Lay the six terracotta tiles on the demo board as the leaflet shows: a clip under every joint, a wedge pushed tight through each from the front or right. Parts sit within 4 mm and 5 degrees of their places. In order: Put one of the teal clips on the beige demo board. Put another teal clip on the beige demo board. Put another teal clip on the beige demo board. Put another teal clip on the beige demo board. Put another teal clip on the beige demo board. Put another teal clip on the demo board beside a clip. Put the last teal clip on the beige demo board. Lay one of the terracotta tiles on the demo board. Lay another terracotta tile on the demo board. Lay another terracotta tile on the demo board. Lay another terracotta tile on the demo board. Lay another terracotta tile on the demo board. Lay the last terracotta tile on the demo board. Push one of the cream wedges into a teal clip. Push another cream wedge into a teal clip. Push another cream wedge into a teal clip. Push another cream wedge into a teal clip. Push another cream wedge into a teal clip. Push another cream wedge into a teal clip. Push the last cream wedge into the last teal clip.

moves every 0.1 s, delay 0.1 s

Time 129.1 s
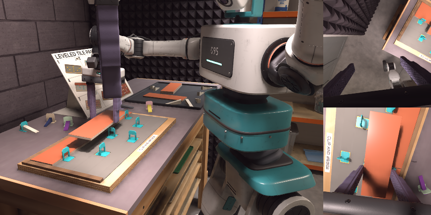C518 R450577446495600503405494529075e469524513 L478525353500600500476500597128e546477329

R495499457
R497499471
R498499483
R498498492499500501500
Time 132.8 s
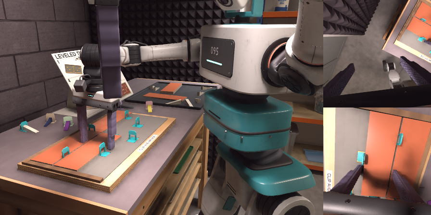C518 R450588429494600502407494536086e469529501 L478525353500600500476500597128e546477329

R500488500
R501480502
R501475507500500500506
R502479517
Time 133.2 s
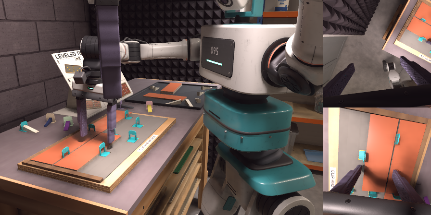C518 R450580431494600502407493536086e469525502 L478525353500600500476500597128e546477329

R503487528500500500515
R505495541500500499500
R507499550500499499503
R509500555
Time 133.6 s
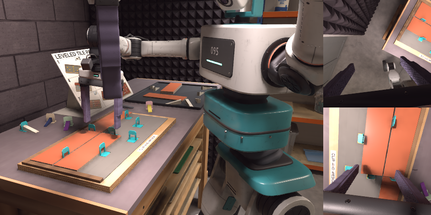C518 R452576448494600502407494535104e471524519 L478525353500600500476500597128e546477329

R510500558
R510500558
R511500558500499498500
R512501558
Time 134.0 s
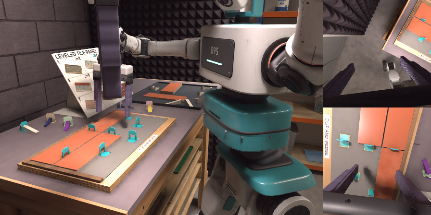C518 R457576474494600501406494534104e481525543 L478525353500600500476500597128e546477329

R512500558e537495548
R513500557
R514500556501499499500
R515500557501499498500
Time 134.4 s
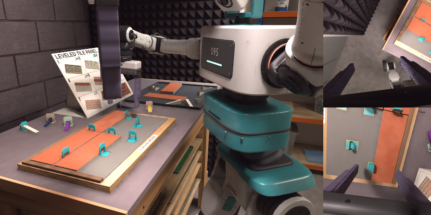C518 R463576499495600501406495533104e500524564 L478525353500600500476500597128e546478329

R515500557
R516500556
R516500555500499499500
R517500555
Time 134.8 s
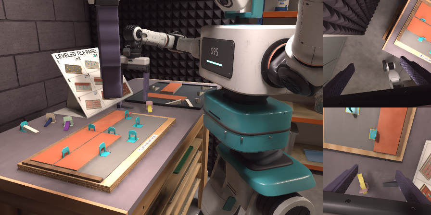C518 R470576524496600501405496532104e525522576 L478525353500600500476500597128e546478329

R518500555
R518500555501500499500
R519500555
R520500555501499499500e542496499
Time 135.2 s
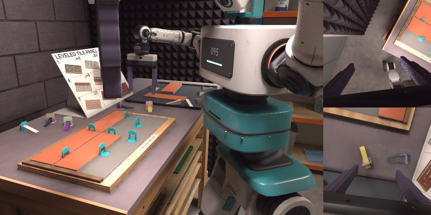C518 R478576549497600501405497532104e548519579 L478525353500600500476500597128e546478329

R521500554e538500497
R521500554e533499495
R522500554500499499500e529500495
R523499554
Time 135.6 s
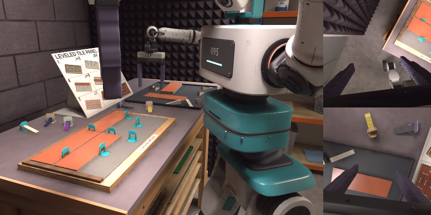C518 R488576573498600500405498531104e564519577 L478525353500600500476500597128e546477329

R523500553
R524501553
R524500553501499499500e512501496
R526500553e506503498
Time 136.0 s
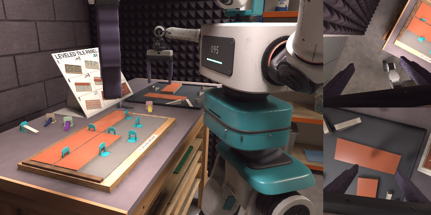C518 R499577597499600499405499530104e571518575 L478525353500600500476500597128e546477328

R525500551
R523501545
R519505537
R513511526501499499500
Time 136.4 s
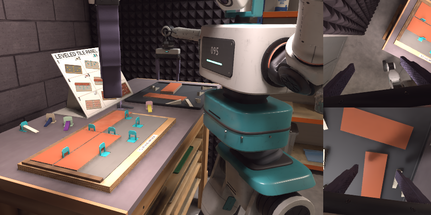C518 R510578617499600499405499530104e572518575 L478525353500600500476500597128e546477329

R508516516
R503515508
R500511503
hold
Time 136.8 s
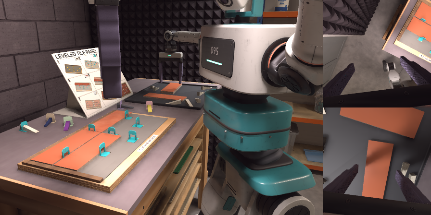C518 R512584621500600500404500529104e571519575 L478525353500600500476500597128e546477329

hold
R500500499
hold
hold
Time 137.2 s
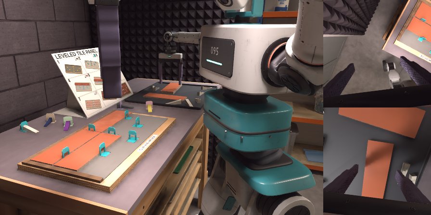C518 R512584621500600500404500529104e571519575 L478525353500600500476500597128e546477329

hold
R500502500500500500482
R500504500500500500481
R500507500
R500510500e501507500
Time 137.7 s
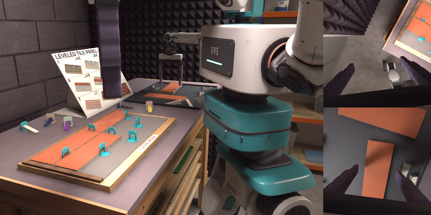C518 R512586621500600500404500529096e571519575 L478525353500600500476500597128e546477329

R500512500
R500512500
R501509500
R500504500
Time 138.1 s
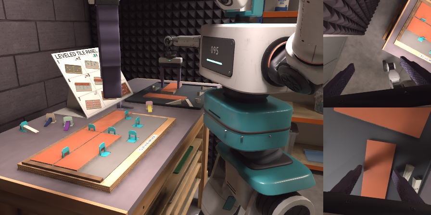C518 R512591621500600500404500529085e571521575 L478525353500600500476500597128e546477329

R500502500
hold
hold
R500500500500500500460
R500500500500500500460
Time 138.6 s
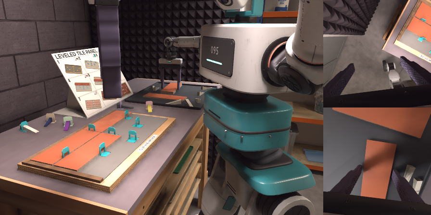C518 R512591621500600500404500529085e571522575 L478525353500600500476500597128e546477329

R500500500500500500460
R500500500500500500460
R500499500500500500490
R500499500500500500490
R500499500500500500490
R500496500
R500491500
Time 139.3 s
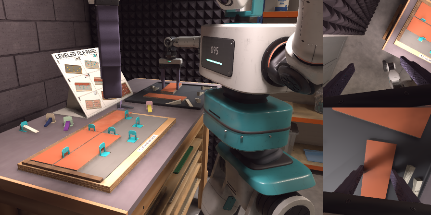C518 R512591621500600500404500529075e571521575 L478525353500600500476500597128e546477329

R500484500
R500478500
R500474500
R500475500
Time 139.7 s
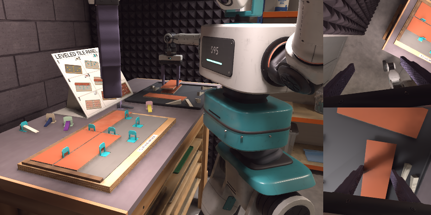C518 R512584621500600500404500529075e571518575 L478525353500600500476500597128e546477329

R500481500
R500489500
R500495500e500504500
Re500504500
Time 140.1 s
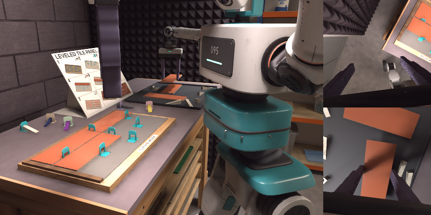C518 R512577621500600500404500529075e571518575 L478525353500600500476500597128e546477329

hold
hold
R497499495
R494499489500501500500
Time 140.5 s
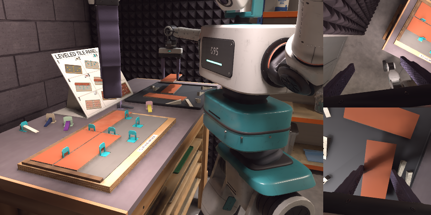C518 R512577621500600500404500529075e571518575 L478525353500600500476500597128e546477329

R489499480
R483499471501501500500
R478498461501501501500
R475498453500501501500e498503501
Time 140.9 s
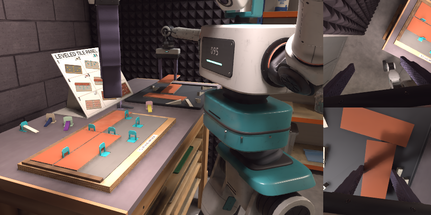C518 R506577611500600501405500530075e572517575 L478525353500600500476500597128e546477329

R474499450500502501500
R474500449
R475499448499501501500
R476498447499502501500e483503505
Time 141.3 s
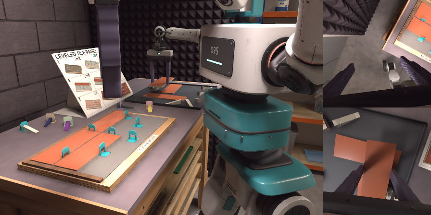C518 R494577588499600502405498533075e568518576 L478525353500600500476500597128e546477329

R478499448500502500500e479505506
R479499448500501500500
R479499447500501501500
R480499447500501501500
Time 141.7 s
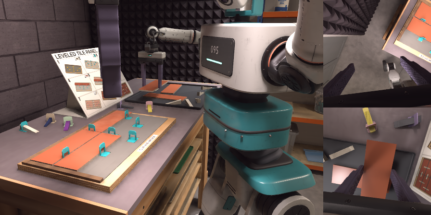C518 R484577565498600502406498535075e557518578 L478525353500600500476500597128e546477328

R482499447500501501500
R483500446500502501500
R484499445e454506498
R485499445500501500500e450508495
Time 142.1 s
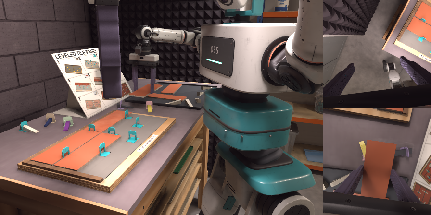C518 R476577541497600503407496538075e538519579 L478525353500600500476500597128e546477329

R486499446500502500500
R487499445500502501500
R489499445
R490499445500501501500
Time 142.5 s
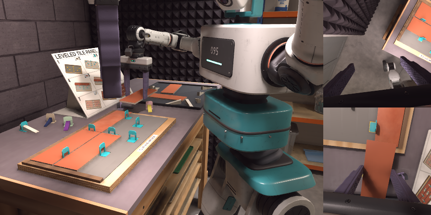C518 R470577516496600503408495540075e514523572 L478525353500600500476500597128e546477329

R490499444500502501500e447503469
R491499443500502501500e450501465
R493499444e454501461
R494500446500501501500
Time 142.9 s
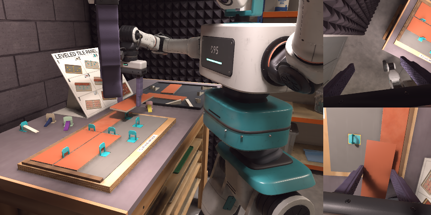C518 R466577491495600504410494542075e491524556 L478525353500600500476500597128e546477329

R495499453
R497499462500501501500
R499499475
R499499486
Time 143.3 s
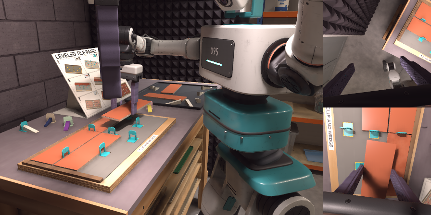C518 R464577472494600505410493544075e479525541 L478525353500600500476500597128e546477329

R500499494
hold
hold
R500499500
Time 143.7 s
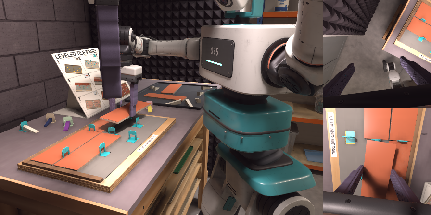C518 R464577469494600504410493544075e478525539 L478525353500600500476500597128e546477329

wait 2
R500502500500501499500
R500505500499501499500
R500509500
R501511500
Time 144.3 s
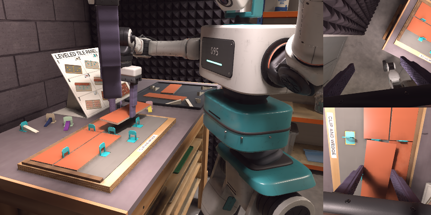C518 R464578469495600503411494545075e479526540 L478525353500600500476500597128e546477329

R500509500500499500500
R500506499500498500500
R501505498500497500500
R502505497500495500500
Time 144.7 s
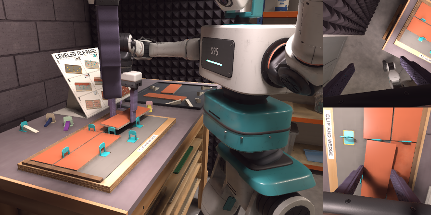C518 R464582469495600503410494543075e479528540 L478525353500600500476500597128e546477329

R502505497501495500500
R502505498501496500500
R501504499
R501503499
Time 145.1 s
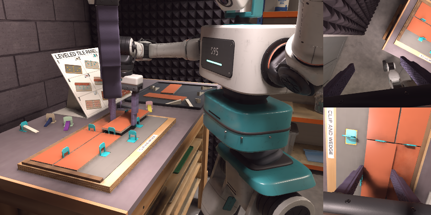C518 R464585468494600503407494537075e479529540 L478525353500600500476500597128e546477329

R500504499
R500505500
R500504500
R500502500
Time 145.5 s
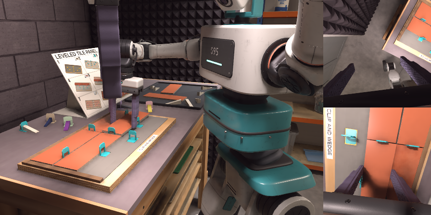C518 R464588468494600503407494537075e479530540 L478525353500600500476500597128e546477329

hold
hold
R500500500500500500514
R500500500500500500511
hold
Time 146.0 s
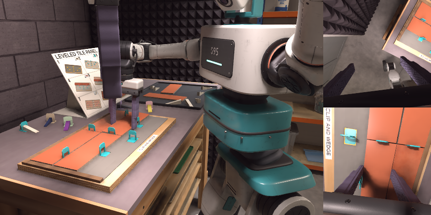C518 R464588468494600502407494537075e479530540 L478525353500600500476500597128e546477329

hold
hold
hold
hold
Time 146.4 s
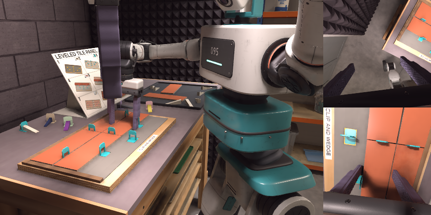C518 R464588468494600503407494537086e479530540 L478525353500600500476500597128e546477329

hold
R500495500
R500488501
R501480503
R501475507500499500506
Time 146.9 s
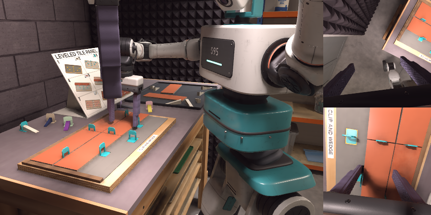C518 R464583468494600502407494537086e479528540 L478525353500600500476500597128e546477329

R501479517
R502487529500500499516
R503494542
R505499551500499499518
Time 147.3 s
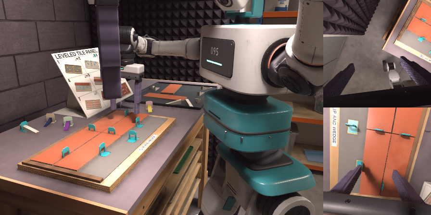C518 R465576481495600502407494536101e486525551 L478525353500600500476500597128e546477329

R507500556
R508500558
R508500558500499499500
R510501558
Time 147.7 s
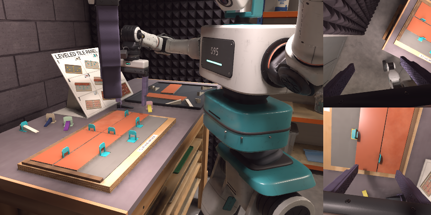C518 R469576506496600501406496535104e508524569 L478525353500600500476500597128e546477329

R511500558
R512500557
R513500557501499499500
R514500556e552495509
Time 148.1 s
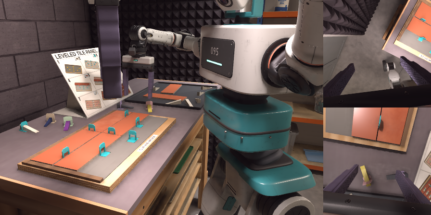C518 R474577532496600501406496534104e534520578 L478525353500600500476500597128e546477329

R516500556500499499500
R516499556
R518500556501499499500
R519500555e533499496
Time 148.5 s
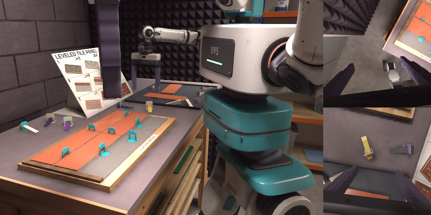C518 R482576557497600500405497532104e555518578 L478525353500600500476500597128e546477329

R520500555501499499500
R521500555
R522500554
R523500554500499499500e518500495
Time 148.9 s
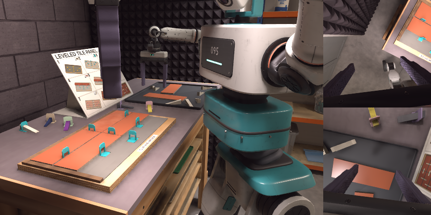C518 R492576581498600500405498531104e567517576 L478525353500600500476500597128e546477329

R524500554e514503496
R525500553e510502497
R526500551501499499500
R526500549
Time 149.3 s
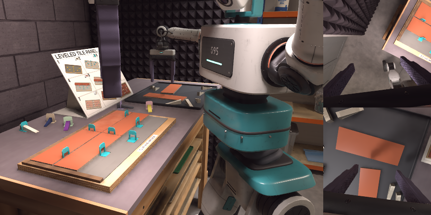C518 R503577605499600499405499530104e572518575 L478525353500600500476500597128e546477329

R522503542
R518508533
R511515522501499499500
R506520512e500507500
